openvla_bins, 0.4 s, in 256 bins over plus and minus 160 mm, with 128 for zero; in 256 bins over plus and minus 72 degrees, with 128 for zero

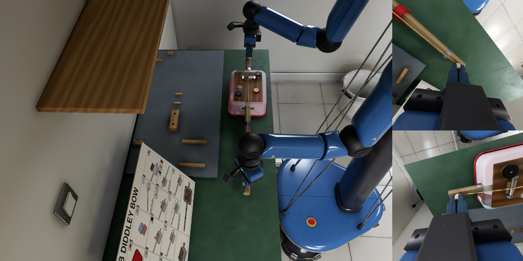R 240 -351 1536, 7 59 80, -12 80 -58, 7. L 175 176 1156, 8 59 80, 46 69 -56, 7. Base. Camera 1142, -8 -59 -80

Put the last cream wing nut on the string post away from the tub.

128 129 128 128 128 128 113 128 128 128 128 128 129 113 128 128 128
